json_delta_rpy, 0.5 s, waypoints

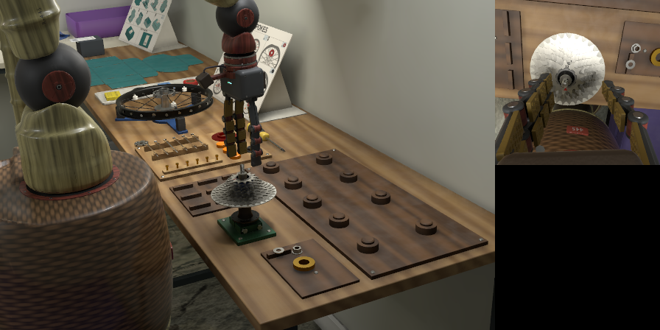R 385 32 990, 0 0 -100, 21 -98 0, 64. Camera -1 -1190 1487, 28 88 -38, 94 -32 -6

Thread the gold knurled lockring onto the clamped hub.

{"arm": {"position": {"x": 22.4, "y": -87.2, "z": -18.8}, "rotation": {"roll": 0.1, "pitch": 0.4, "yaw": 21.6}, "grip": 0.39}}
